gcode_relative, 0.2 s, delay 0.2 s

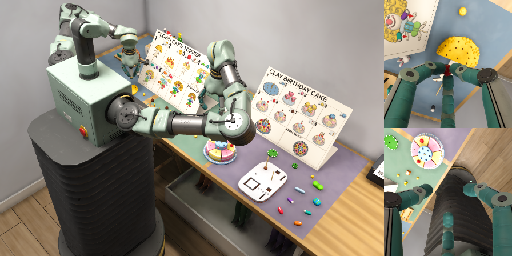R 331 -328 1111, 0 0 -100, -100 -5 0, 53, tips 0 -35 147, 30 17 147, -30 18 146. L 434 311 875, 7 10 -99, -60 -79 -12, 9, tips 0 12 146, 12 -6 146, -11 -6 146. Base. Camera -529 -994 2018, 54 49 -68, 70 -71 4

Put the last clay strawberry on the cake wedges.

T1 G91 G1 X0.0 Y0.0 Z0.0 A0.0 B0.0 C0.0 S53.1
T2 G91 G1 X-6.7 Y-55.0 Z1.2 A0.3 B-0.4 C-6.3 S0.0
